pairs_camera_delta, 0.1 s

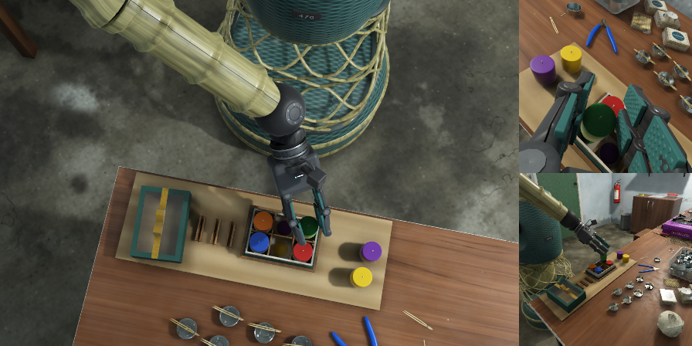R 91 95 1129, 25 86 44, -95 32 -8, 36. Camera 1236, 0 -24 -97

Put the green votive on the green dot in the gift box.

position x=+0 y=+2 z=+11 rotation rx=+0.0 ry=-0.1 rz=-0.5 grip=-4
